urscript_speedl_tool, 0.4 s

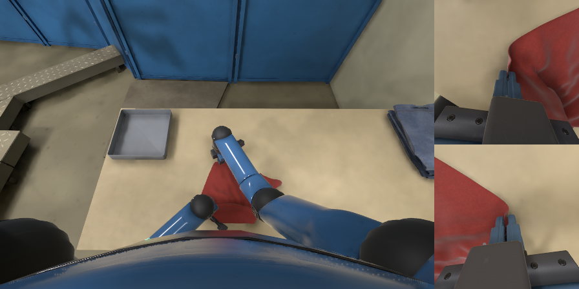R 19 872 413, 0 100 0, -40 0 92, 7. L -46 851 161, 0 100 9, 79 -6 62, 3. Base. Head 0 60. Camera 1685, 0 87 50, 100 0 0

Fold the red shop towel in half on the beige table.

speedl(in_tool([0.000, -0.003, 0.000, -0.01, 0.01, 0.00]), a=5) # right
rq_move(245) # right
speedl(in_tool([0.000, 0.000, 0.000, 0.00, 0.00, 0.00]), a=5) # left
rq_move(244) # left
set_base([0.000, 0.000, 0.000])
set_head([0.00, 0.00])
